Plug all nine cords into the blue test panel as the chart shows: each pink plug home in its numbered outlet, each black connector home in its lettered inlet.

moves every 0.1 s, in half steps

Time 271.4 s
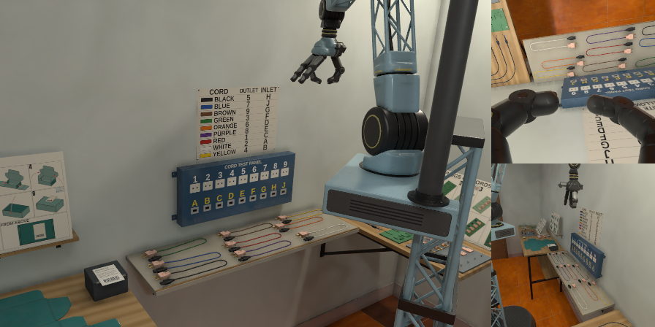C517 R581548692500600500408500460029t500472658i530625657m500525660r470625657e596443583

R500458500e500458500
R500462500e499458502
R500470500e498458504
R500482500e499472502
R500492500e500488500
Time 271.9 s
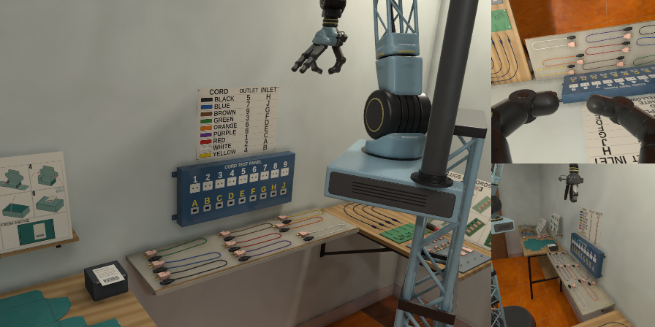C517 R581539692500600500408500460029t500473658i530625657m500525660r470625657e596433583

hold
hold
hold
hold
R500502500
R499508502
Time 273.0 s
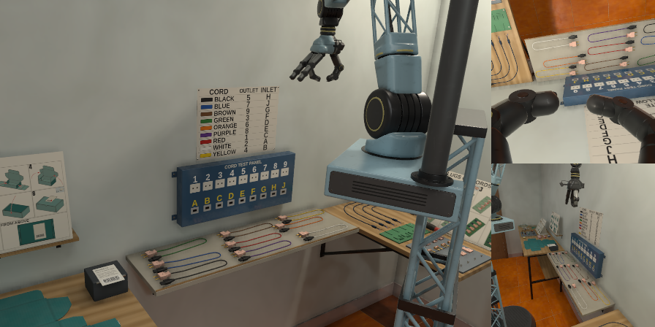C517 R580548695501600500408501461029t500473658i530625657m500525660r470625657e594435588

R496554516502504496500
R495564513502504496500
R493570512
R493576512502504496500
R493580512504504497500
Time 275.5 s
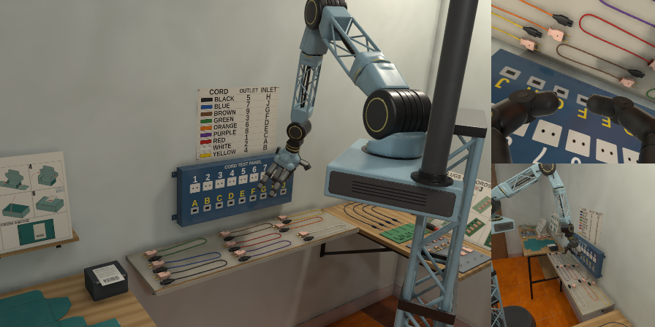C517 R544660699480593530443514419029t500473658i530625657m500525660r470625657e567484642

R430544452500468521500e490540522
R434540445497470521500e491538520
R441536442496472520500e490536518
R445530442494476519500e491534516
R453524444493478517500e492532514
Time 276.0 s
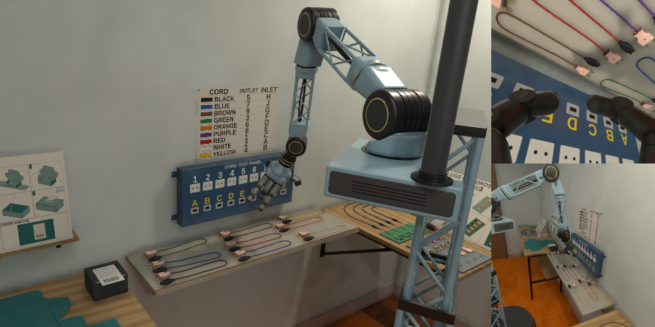C517 R527670684458589519463502407029t500473658i530625657m500525660r470625657e562494646

R460518448494480515500e498526512
R467516452494482515500e499526513
R472512459495486513500e499522511
R477508467495490509500e499514506
R483506472496492507500e500512504
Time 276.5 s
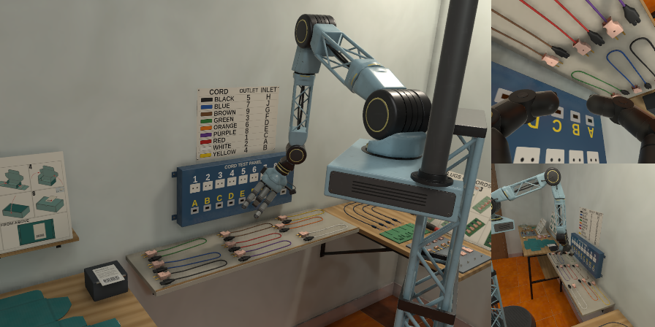C517 R519674673448585509475495403029t500473658i530625657m500525660r470625657e561500649

R490504481497494505500e500510504
R496502491498496504500
hold
hold
R486514508499498497500t500499500m500502501
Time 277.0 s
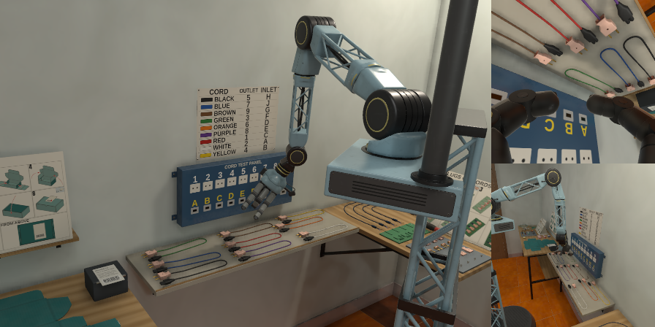C517 R518674671446584506478493403029t500473658i530625657m500525660r470625657e561501649

R469530519497496496500t500495500m500505501
R454546529495494493500t500494500m500506500
R447556534494494490500
R441560536494494490500
R442564534495494493500
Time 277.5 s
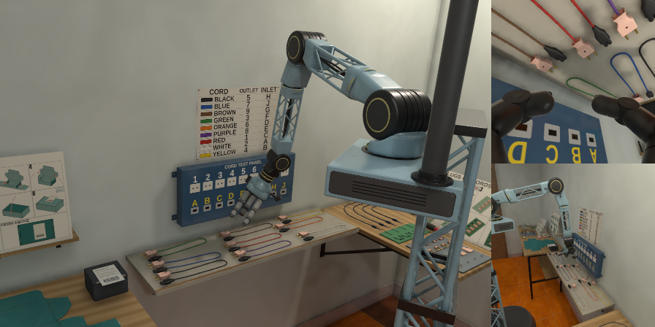C517 R504689679452588498484489402040t500467658i530625657m500531660r470625657e555514652

R455568528495494493500
R467574518497496494500
R481572510
R494568503
R497550505
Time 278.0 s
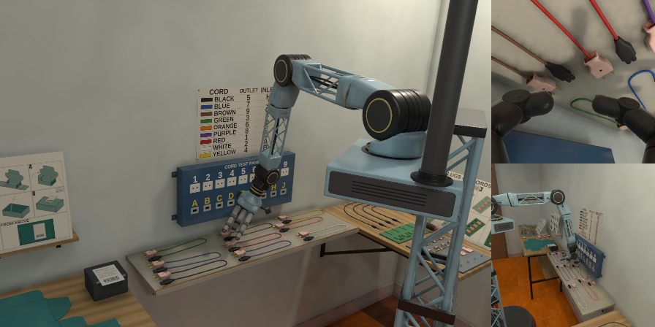C517 R499708683455589495486487402041t500467658i530625657m500531660r470625657e545534652

R495532509
R494514506
hold
hold
hold
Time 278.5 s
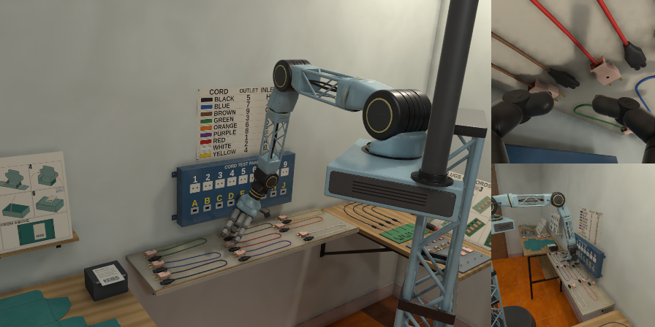C517 R498711684455589495486488402041t500467658i530625657m500531660r470625657e544539653

R511508513500498500500
R520518525500496500500
R518528530500496500500
R506534526
R496536520
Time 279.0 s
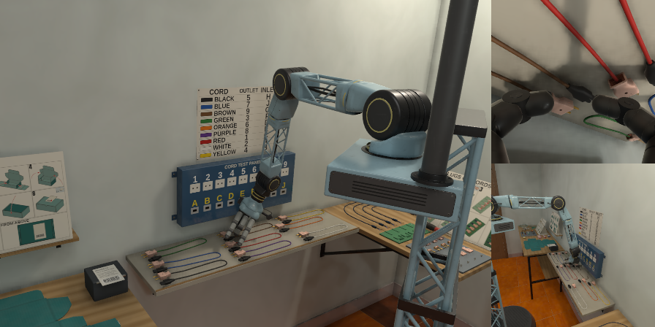C517 R501717690455589494488487401041t500467658i530625657m500531660r470625657e545546653

R492536514e499544502
R486526508
R484516500
R481508489
R477506483
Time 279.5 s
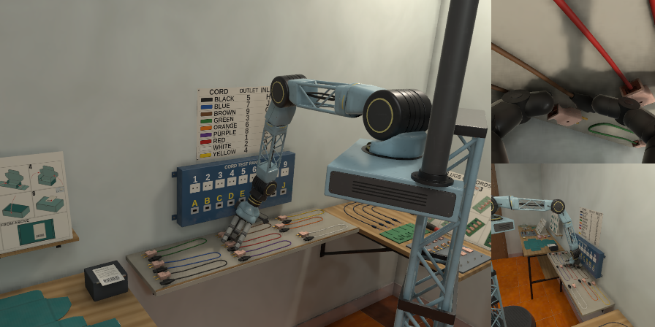C517 R497722690455589495488488401041t500467657i530625657m500531660r470625657e543553652

R475504479
R475504479
R476504478t500499501
R478504478
R487504486
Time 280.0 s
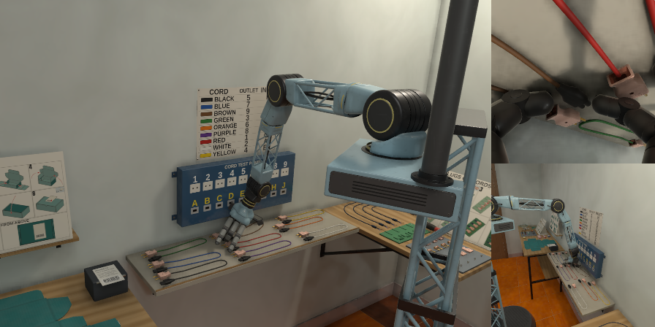C517 R491722686455589495488489401041t500467657i530625657m500531660r470625657e540552651

hold
R499504497
hold
hold
hold
R496504498498506499500t500500502
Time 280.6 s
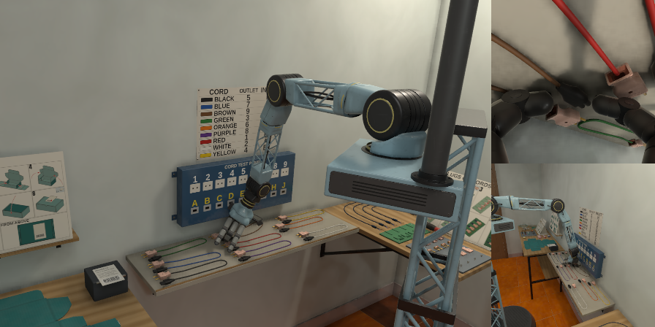C517 R491722686455589495488489401041t500466657i530625657m500531660r470625657e539552650

R495504497498514499500
R494504494497516501500e515500510
R496504495497512501500
R500506496497508501500
R500506496
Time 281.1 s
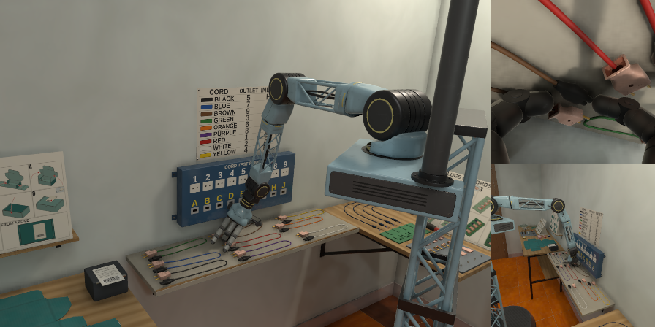C517 R489722686455589500477489403041t500467658i530625657m500531660r470625657e541551652

Rt500502500m500499500
Rt500505500m500495500
hold
Rt500505500m500495500
Rm500495500
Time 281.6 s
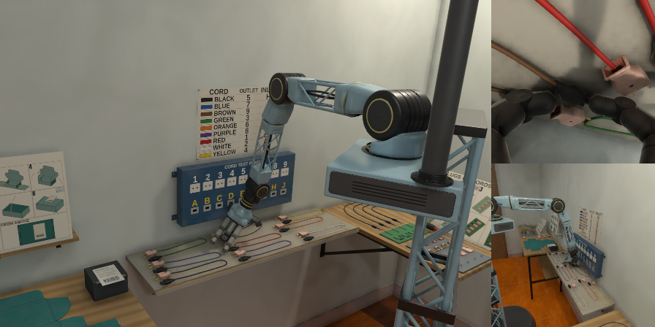C517 R489722686455589500477489403033t500470658i530625657m500527660r470625657e541551652

Rt500503500m500495500
Rt500503500m500495500
Rt500503500m500501500
Rt500501500
Rt500502499i500498502m500495498r500498502
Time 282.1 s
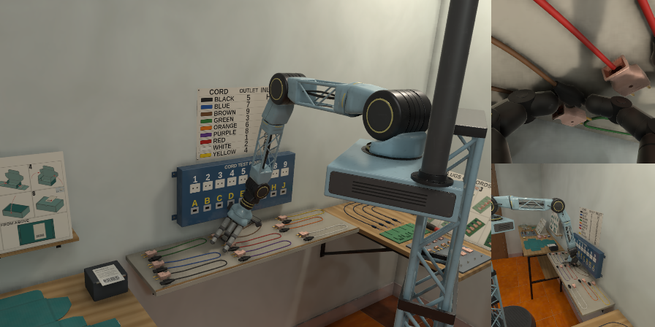C517 R489722686455589500477488403028t500472658i530625657m500523660r470625657e541551652

Rt500502499i500495505m500493498r500495504
Rt500503499i500493506m500492498r500493506
Rt500504499m500493498r500493505
Rt500505499m500493498r500493505
Ri500496503m500492497r500494504
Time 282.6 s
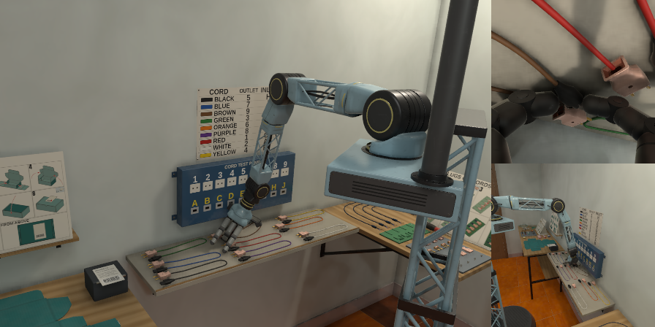C517 R489722686455589500477488403023t500473657i530618663m500520659r470616664e541551652

Rt500506498i500495503m500491497r500495504
Rt500507498i500495504m500491496r500496503
R498502499500500500500i500495504m500490496r500496503
R498500499t500508498i500495503m500489496
R499490497t500508497i500497502m500488495r500497502
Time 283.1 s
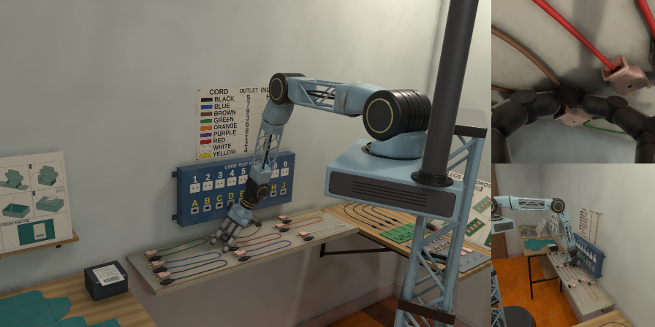C517 R489722686455589500477488403020t500475657i530613667m500518659r470610668e541551652

R502478496t500508497m500488494r500497502
R503470495t500508497i500495503m500488495r500496502
R504474493i500494504m500490495r500494504
R502484496t500506498i500492505m500492497r500492504
Ri500492504r500492504
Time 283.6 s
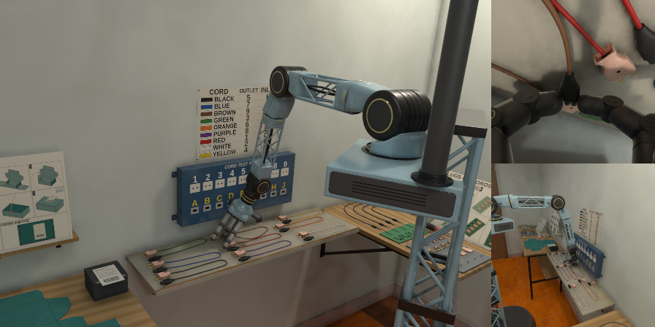C517 R490716685455589500477488403015t500477658i530606671m500515658r470604672e542544652

Rr500494503
Rt500508496i500495502m500491496r500495502
R502498496i500495502r500496502
R511490488500510500500
R519480478500522500500e548472524
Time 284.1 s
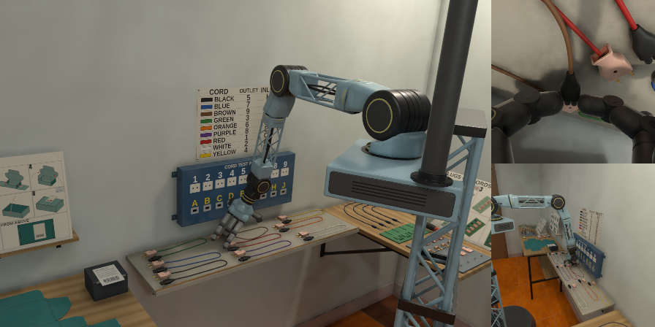C517 R491715683455589501474488404014t500477658i530597675m500515659r470596676e543543652

R524474472500526500500e532460513
R523474471497524501500i500499501m500490495e476460482
R517478468498522499500t500508496m500489494e437464461
R520476468500526500500t500510495m500486493e430462452
R531470469500532500500t500511495m500484492
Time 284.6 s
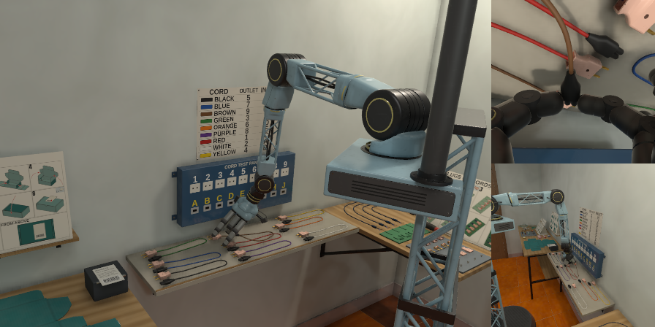C517 R496708676456589511452487413014t500477658i530595676m500515659r470595676e537532648

R529486493t500512493m500482490
R518514530501496498500t500514492m500480488
R510534556500480500500t500515491m500478486
R506536560500476500500t500514492i500499500m500480488r500499500
R506532556500478500500t500515491m500478486e544548531
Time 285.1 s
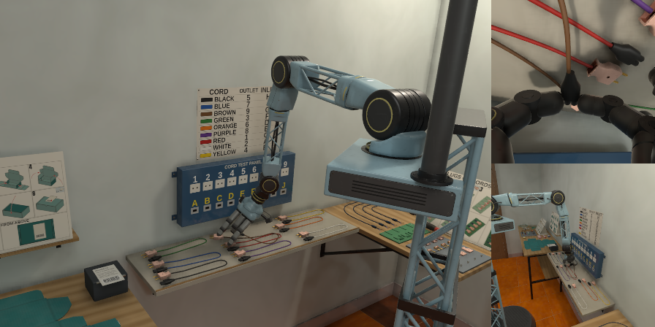C517 R501711682456589511452487413014t500477659i530595676m500515660r470595676e544537652

R500534553502478501500e516552513
R501540548502478501500e505560507
R503540531500486500500e501550503
R505536512t500511494i500495503m500484491
R504526502t500503499i500494503m500495498
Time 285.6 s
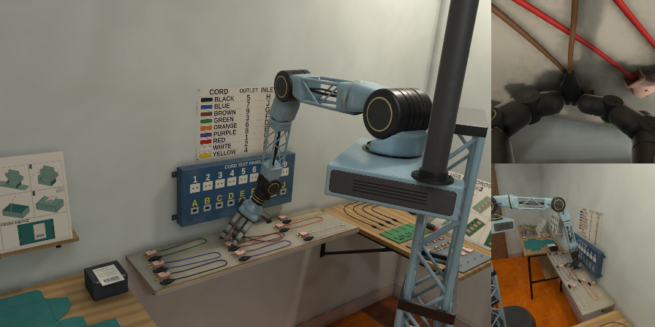C517 R501719693454589501467484407014t500477659i530608669m500515660r470594676e546549654

R503520499t500499500i500494503m500501500
hold
Rt500498500m500501500
Ri500492505m500501500
Rt500495500m500504500r500502499
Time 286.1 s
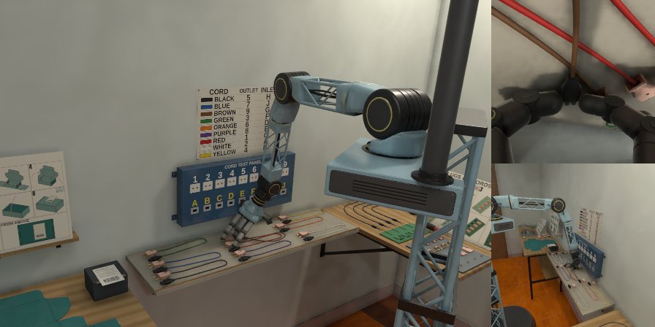C517 R502721693455589500466483407017t500476658i530611666m500516660r470594676e546550654

Rt500494500i500496503m500508500r500513494
Rt500493500i500498502m500510500r500520489
Rt500496500i500507496
Rt500499500r500516489
Ri500506496r500512491
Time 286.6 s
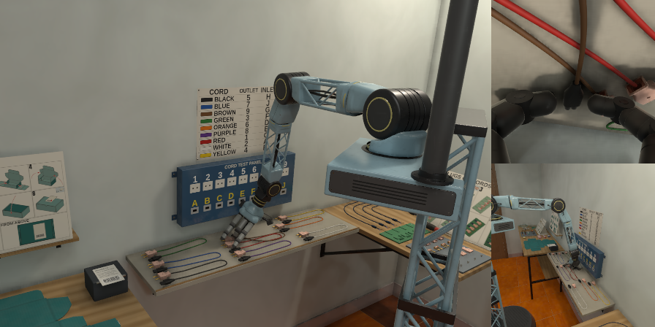C517 R502721693455589501467484407033t500470658i530620661m500526660r470614665e546550654

Ri500506494r500510492
Ri500505495r500506495
Ri500502499
Ri500500501
Ri500501499
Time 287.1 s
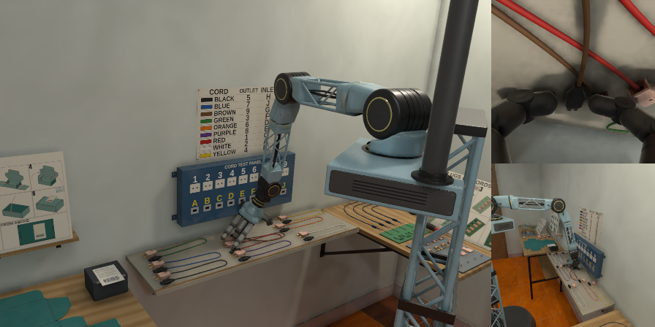C517 R502722693455589503468487406033t500471658i530625656m500527660r470624657e546550654

Ri500503497m500501501
Ri500501499
Ri500501499
Rt500499501i500501499
hold
Rm500501501
R499504497503498499500t500502500i500500499m500499500
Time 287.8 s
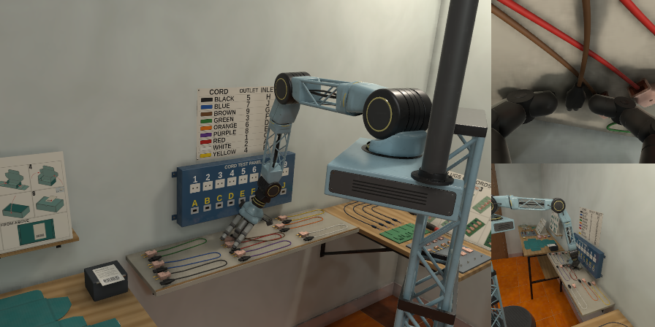C517 R502722693455589503468487406033t500471658i530626656m500527660r470624657e546550654

R500506491503492499500t500502499i500499501m500497499r500500501
R502506488504488500500t500505498i500495504m500492497r500495505
R503506490505492498500t500508497i500492507m500487495r500493506
Rt500510496i500491508m500486494r500491508
R501504498504498500500t500512495i500493506m500483492r500492506
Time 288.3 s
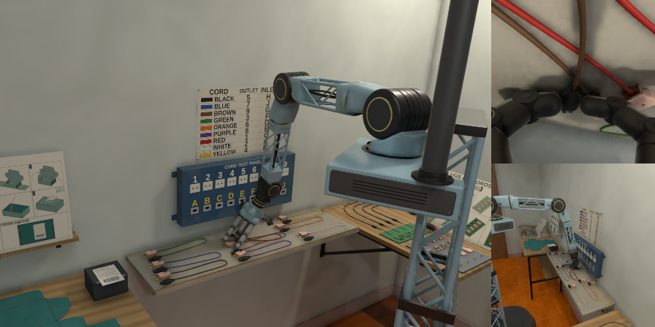C517 R502722691455589501473488405017t500477656i530626656m500517656r470617664e545550654

Rt500511496i500493506r500494504
Rt500512495i500489509m500484493r500495504
Rt500513494i500488510m500483492r500493504
Rt500514493i500488510m500482491r500493505
R499508502i500488510m500481490r500495503
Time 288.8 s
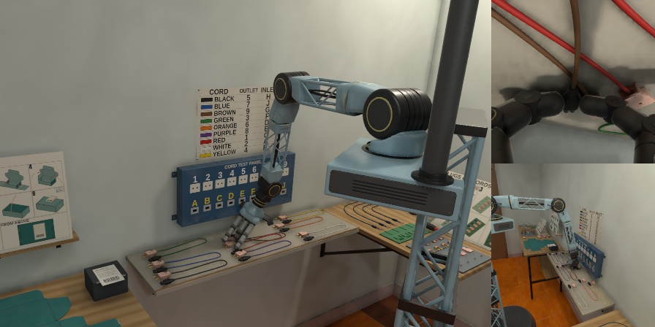C517 R502721690455589500473486405015t500478657i530622659m500517658r470607671e545550654

Rt500515493m500480490r500495502
Rm500480489r500501499
hold
R499498502i500489508m500479488
R499482502
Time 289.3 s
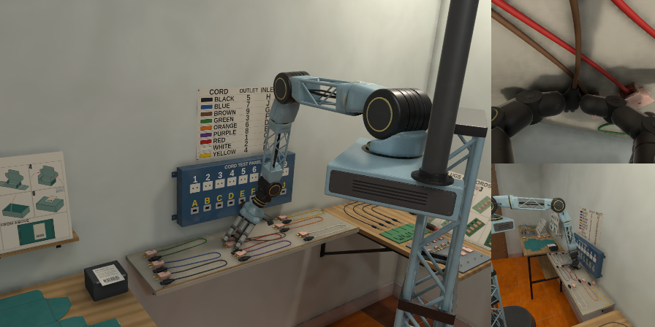C517 R503721690455589500473486405015t500479658i530621660m500517659r470602674e545549654

R498468504
R498458504i500492506m500479487
R498458499t500512493i500492505m500481489
R498462499t500508495i500492505m500486492r500504497
R500476500t500506497i500492505m500490495
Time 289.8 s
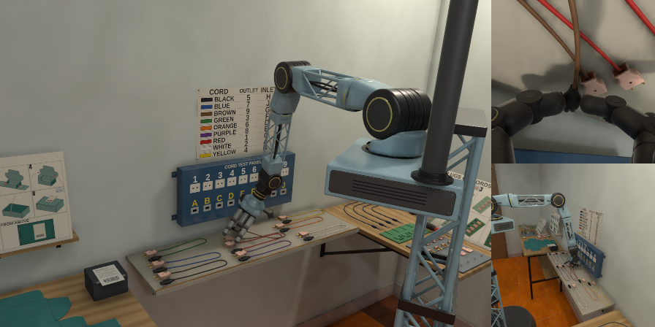C517 R502711691455589503474490404015t500479658i530606671m500517659r470602674e546539653

R500490500i500492505
Rr500506496
Ri500497501
hold
R508486493500502500500
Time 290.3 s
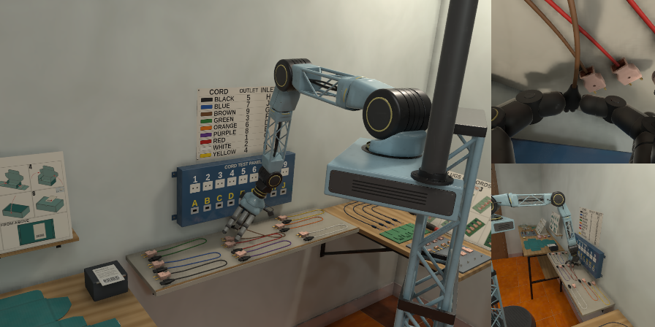C517 R502710691455589503474490404015t500479658i530599675m500517659r470602674e545538653

R521466482499506502500i500498501e524460506
R535446474501512503500i500496502
R549434470501516503500
R557432484501520503500t500507496m500488493r500506496
R566440505499526502500t500509495m500486492
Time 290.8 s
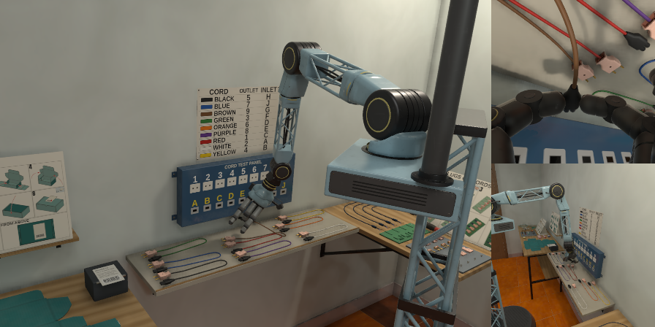C517 R511697686454588508464490407015t500479658i530596676m500517659r470602674e552521653

R572448526499530502500t500510494m500483490
R573456542499530502500t500511494m500481489
R572460547500530500500t500513493i500499500m500479488
R573462550500532500500t500514492m500479486
R569464552500532500500m500479487
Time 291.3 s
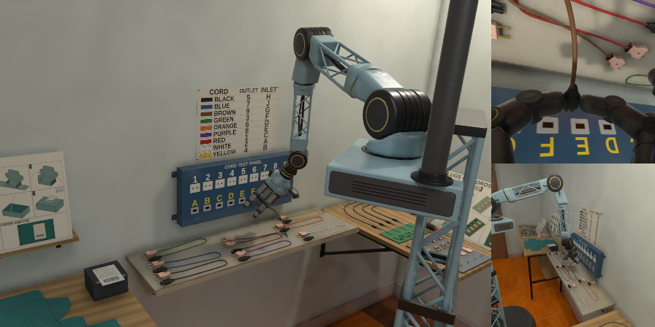C517 R532683696458588522437489423015t500479659i530594677m500517659r470603674e562509653

R565468552498532499500
R541484555500524500500
R508508555500514500500e520518513
R486526547e509536516
R478526540501502498500t500510494i500499500m500484490r500504497e502534513
